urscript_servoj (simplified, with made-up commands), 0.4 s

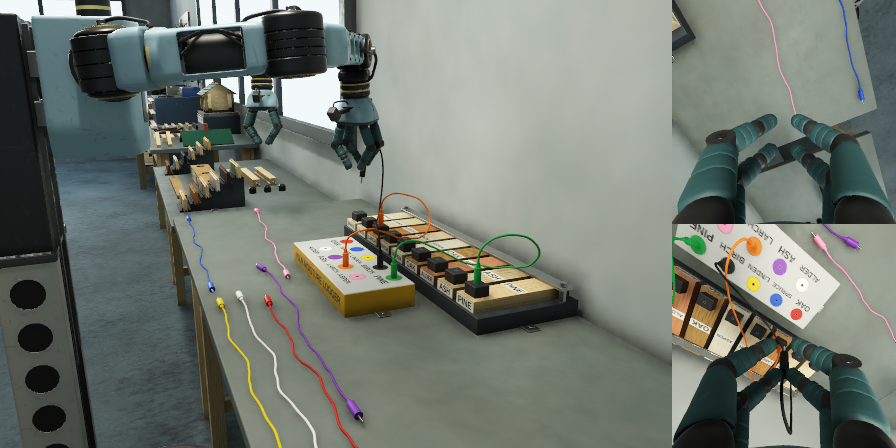R joints 95 27 -94 84 93 -83 -68, 537 -82 227, 8 7 -99, -57 82 1, 14, tips 19 -15 131, 19 15 131, -19 9 130, -19 -9 130. L joints 80 76 -76 104 94 -95 3, 440 368 228, -3 -8 -100, -91 42 0, 14, tips 19 15 131, 19 -15 131, -19 -15 131, -19 16 131. Torso joints 741. Base. Camera 83 -1169 419, 33 90 -27, 94 -35 -2
right: servoj([1.6585, 0.4757, -1.6355, 1.4701, 1.6175, -1.4531, -1.1842])
right: rq_move(223)
right: set_thumb([0.019, -0.015, 0.131])
right: set_index([0.019, 0.015, 0.131])
right: set_middle([-0.019, 0.009, 0.130])
right: set_ring([-0.019, -0.009, 0.130])
left: servoj([1.4041, 1.3317, -1.3218, 1.8078, 1.6363, -1.6573, 0.0447])
left: rq_move(224)
left: set_thumb([0.019, 0.015, 0.131])
left: set_index([0.019, -0.015, 0.131])
left: set_middle([-0.019, -0.015, 0.131])
left: set_ring([-0.019, 0.016, 0.131])
set_torso([0.741])
set_base([0.000, 0.000, 0.0000])

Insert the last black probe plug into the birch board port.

right: servoj([1.4789, 0.6222, -1.6151, 1.4102, 1.5284, -1.1468, -1.6393])
right: set_thumb([0.019, -0.015, 0.132])
right: set_middle([-0.021, -0.001, 0.127])
right: set_ring([-0.020, 0.001, 0.127])
left: servoj([1.4032, 1.3329, -1.3225, 1.8075, 1.6358, -1.6557, 0.0431])
left: set_thumb([0.019, 0.015, 0.132])
left: set_middle([-0.019, -0.016, 0.131])
left: set_ring([-0.019, 0.015, 0.131])
